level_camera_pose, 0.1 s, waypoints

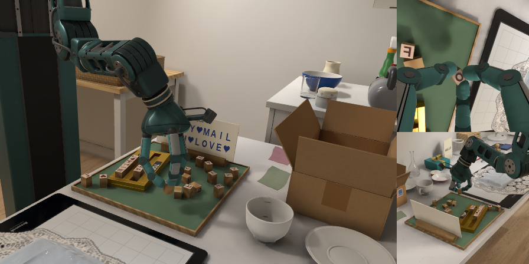R -33 321 585, 15 90 -41, -61 -24 -75, 13, tips 0 -18 152, 8 4 149, -15 9 152. Base. Camera 399, 3 35 94, 100 -8 0
R492580396515590459439476425013t500500500i500500500m500500500 B500500500

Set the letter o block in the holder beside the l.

R483580415497591460424471441000t500506498i499500500m507496497
